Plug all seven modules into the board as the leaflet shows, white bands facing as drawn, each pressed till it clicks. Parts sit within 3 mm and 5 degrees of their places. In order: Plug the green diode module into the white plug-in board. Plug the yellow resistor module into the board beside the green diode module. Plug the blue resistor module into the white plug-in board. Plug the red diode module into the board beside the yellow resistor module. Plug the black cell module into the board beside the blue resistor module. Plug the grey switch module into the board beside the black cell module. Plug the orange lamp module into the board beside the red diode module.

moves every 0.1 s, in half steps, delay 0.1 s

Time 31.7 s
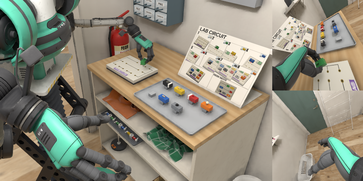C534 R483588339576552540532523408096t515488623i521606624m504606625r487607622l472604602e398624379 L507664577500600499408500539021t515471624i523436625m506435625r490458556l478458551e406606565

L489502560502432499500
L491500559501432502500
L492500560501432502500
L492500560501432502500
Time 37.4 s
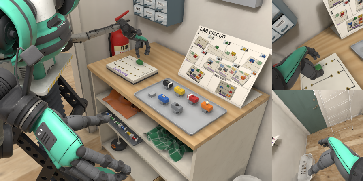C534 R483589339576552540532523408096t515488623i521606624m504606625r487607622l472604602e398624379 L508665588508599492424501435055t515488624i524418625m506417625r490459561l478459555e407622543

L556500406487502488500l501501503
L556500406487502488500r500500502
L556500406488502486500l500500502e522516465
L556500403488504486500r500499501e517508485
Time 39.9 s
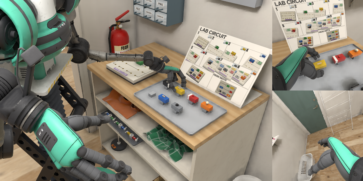C534 R483589339576552540532523408096t515488623i521606624m504606625r487607622l472604602e398624379 L549682526533588465422504438046t515483625i524422625m506422625r490460566l479461560e429627529

Lt500503500i500499500m500499500r500500501
Ll500500501
hold
hold
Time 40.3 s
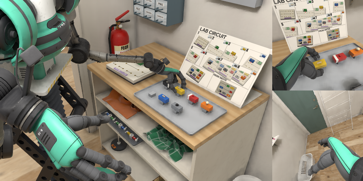C534 R483589339576552540532523408096t515488623i521606624m504606625r487607622l472604602e398624379 L549683527533588465422504438044t515482624i523424625m506423625r490460566l479461560e429627529

Lt500494500i500506500m500505500
Lt500488500i500511500m500511500
Lt500488500i500512500m500511500
Lt500489500i500512500m500511500
Lt500495500i500505500m500505500
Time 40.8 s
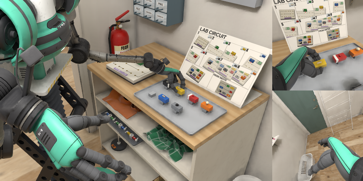C534 R483589339576552540532523408096t515488623i521606624m504606625r487607622l472604602e398624379 L549683527533588465422504438025t515473624i524433625m506432625r490460566l479461560e429627529

Lt500494498i499502499m500501499r500500499l500500499
Lt501486495i499504497m500503497r500500497l500500497
Lt502481493i499508496m500506496l501500497
L500486500t502483494i499509497m500507497r500500497
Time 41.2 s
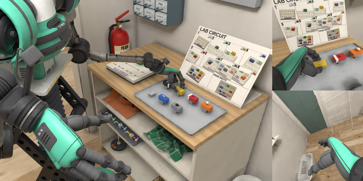C534 R483589339576552540532523408096t515488623i521606624m504606625r487607622l472604602e398624379 L549683527533588465422504438022t515471624i524434625m506434625r490460564l479461558e429627529

L500462500t502483494i499511497m500510497r500500497l501499497
L498436504t502483495
L494418511r500500497l500500498
L481422533t502482495i498510498r500500497l500500498
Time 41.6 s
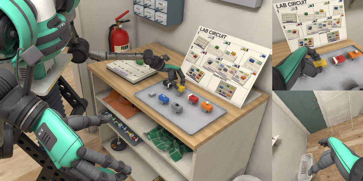C534 R483589339576552540532523408096t515488623i521606624m504606625r487607622l472604602e398624379 L549675527533588465422505438021t515471624i524435625m507435625r490460561l479460555e427627530

L462444560
L451472583500498500500t502481494m499508497r500499498l500499498e452484561
L444490594
L443498596
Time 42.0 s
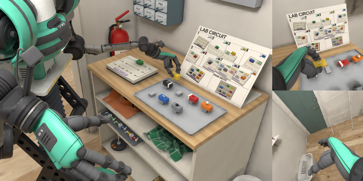C534 R483589339576552540532523408096t515488623i521606624m504606625r487607622l472604602e398624379 L541665540534588466423505437021t515471624i523435625m506435625r490459558l479459552e419624541

L443498596498498501500r500499499l500499499
L444498594
L444500597500498500500
L444502597500498500500i499510497r499499499
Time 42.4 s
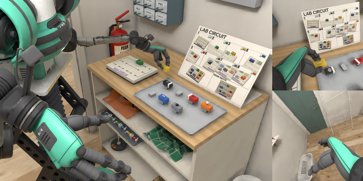C534 R483589339576552540532523408096t515488623i521606624m504606625r487607622l472604602e398624379 L530665559534588465423504436021t515471624i523435626m506435625r490458557l478458551e409618551

L443502598
L443500596500498500500
L444502594
L452514582500498500500
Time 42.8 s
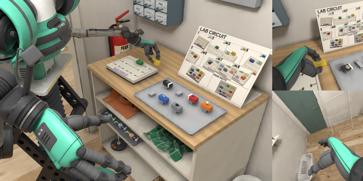C534 R483589339576552540532523408096t515488623i521606624m504606625r487607622l472604602e398624379 L520665576534587466424504435021t515471624i524436625m506435625r490458556l478458551e402612558

L463536564
L476550540500498500500
L487552519
L497538505
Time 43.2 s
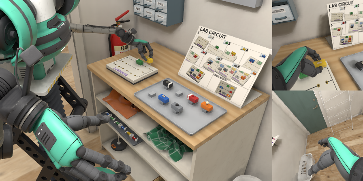C534 R483589339576552540532523408096t515488623i521606624m504606625r487607622l472604602e398624379 L512672590535587466425505434021t515471624i524436625m506435625r490458556l478458551e400607563

hold
hold
L499500498
hold
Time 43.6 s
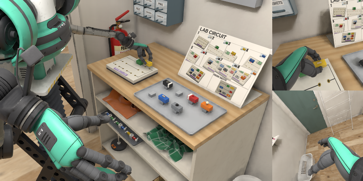C534 R483589339576552540532523408096t515488623i521606624m504606625r487607622l472604602e398624379 L512676590535587466425505434021t515471624i524436625m506435625r490458556l478458551e401607563

hold
hold
hold
L497502503500496503500
L497504505500494503500
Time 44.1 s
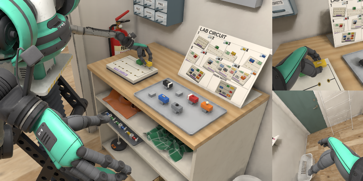C534 R483589339576552540532523408096t515488623i521606624m504606625r487607622l472604602e398624379 L512676590535587467425505434021t515471624i524436625m506435625r490458556l478458551e401607563

L498506504
L500504503
L500504500
L500506500
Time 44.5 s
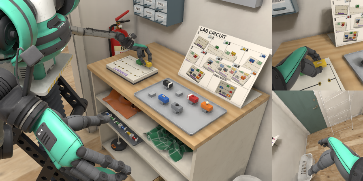C534 R483589339576552540532523408096t515488623i521606624m504606625r487607622l472604602e398624379 L511677591535588467427504432021t515471624i524436625m506435625r490458556l478458551e401608562

L500510500
L500512500
L500510500
L500506500498500501500
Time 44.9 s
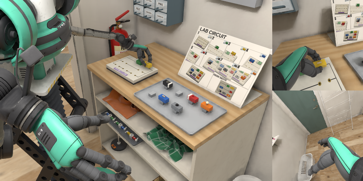C534 R483589339576552540532523408096t515488623i521606624m504606625r487607622l472604602e398624379 L511679591535588467427504432021t515471624i524436625m506435625r490458556l478458551e402609562

hold
hold
hold
L497512500t504472489i498515494m499513495r500499500
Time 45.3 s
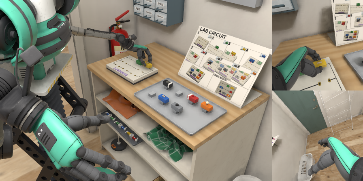C534 R483589339576552540532523408096t515488623i521606624m504606625r487607622l472604602e398624379 L511679591535588467427503432021t515471624i524436625m506435625r490458556l478458551e402609562

L497520500t505466485i497518493m499516493
L499526498t505464484i497519493m499517493
L497528500
L497526500
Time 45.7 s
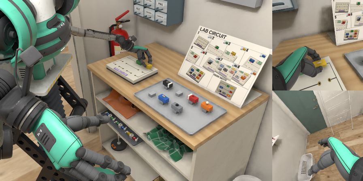C534 R483589338576552540532523408096t515488623i521606624m504606625r487607622l472604602e398624379 L511681591535587467427504432020t516470624i524436625m506435625r490457556l478458551e404609562

hold
L497510500
L498502501
L500498500
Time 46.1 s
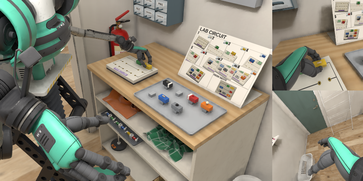C534 R483589338576552540532523408096t515488623i521606624m504606625r487607622l472604602e398624379 L511681591535588467427504432020t516470624i524436625m506435625r490457556l478458551e403609562

L499496498
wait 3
L500500500t502481494i499510497m500509496
L498498501t501500500i500501500m500501500
L497480500t500501500i500499500m500499500
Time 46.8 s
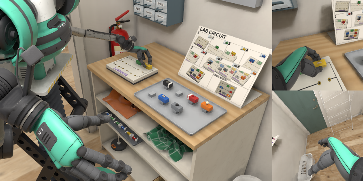C534 R483589339576552540532523408096t515488623i521606624m504606625r487607622l472604602e398624379 L511681591535588467427503432020t515471624i524436625m506435625r490457556l478458551e403609562

L496458495t500501500i500498500m500499500
L497436487t500501500i500498500m500499500
L497428473t500504500i500496500m500497500r500500501l500500501
L504442441499502498500t500509500i500492500m500491500r500501502l501502503
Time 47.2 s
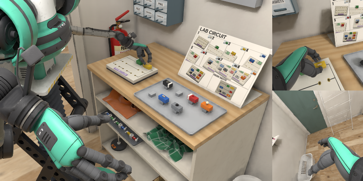C534 R483589339576552540532523408096t515488623i521606624m504606625r487607622l472604602e398624379 L511674590535588467427503432024t515472624i524433625m506433625r490457556l478458551e400608562

L511464410499504498500t500513500i500487500m500487500r500503504l500501503
L516484390499504498500t500515500i500486500m500485500r500503504l501502505
L517492386499504498500m500491500r500502504
L516500385497504497500r500500502l500500503
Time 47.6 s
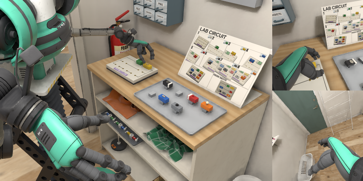C534 R483589339576552540532523408096t515488623i521606624m504606625r487607622l472604602e398624379 L513665572535587466426504433055t515488624i524418626m506417626r490460561l478461556e395614552

L517500383r500500502l500500502
L516500385499502498500r500500502e503532436
L516498385499504498500r500500502e505528437
L516500385r500500502l501500501e508520448
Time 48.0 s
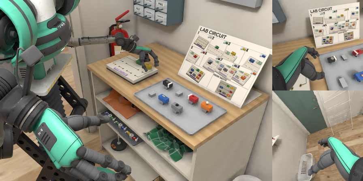C534 R483589339576552540532523408096t515488623i521606624m504606625r487607622l472604602e398624379 L516666551535587465425504434060t515491624i524416625m506416625r490460564l478461558e395619542

L517500383499504498500e509514471
L517500383497504497500r500499501e514506495
L516502388e517508495
L513510400e520510490
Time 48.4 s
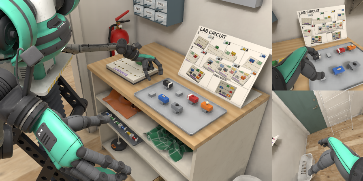C534 R483589339576552540532523408096t515488623i521606624m504606625r487607622l472604602e398624379 L519666528536586463423505436060t515491624i524416625m506416625r490460566l479461559e397622535

L511520416497502500500e522508494
L506534444e518504505
L503538470499502498500e512502505
L501528492e506502500
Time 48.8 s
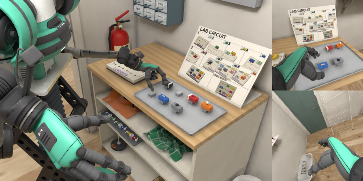C534 R483589338576552540532523408096t515488623i521606624m504606625r487607622l472604602e398624379 L521669511536585462422504437060t515491624i524416625m506416625r490460566l479461559e401624534

Le502502499
hold
hold
L500500500
hold
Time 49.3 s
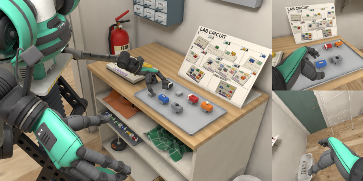C534 R483589339576552540532523408096t515488623i521606624m504606625r487607622l472604602e398624379 L521673510536585461422505438060t515491624i524416625m506416625r490460566l479461559e402624534

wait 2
L517516501t500494500i500505500m501505500
L531532502
L531544502t500495500i500505500m500505500
L520542501501502502500t500497500
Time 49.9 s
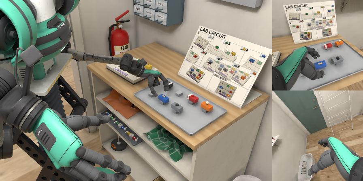C534 R483589339576552540532523408096t515488623i521606624m504606625r487607622l472604602e398624379 L525677510536585461422505438051t515486624i524420625m507420625r490460566l479461559e405625533

L511534501t501485498i499507499m500507498r500500498l500500498
L506524500500500500500t500499500i500502500m500502500r500500501l500501500
Lt500502500i500499500r500500501l500500501
Lt499506501m500498501l500500501
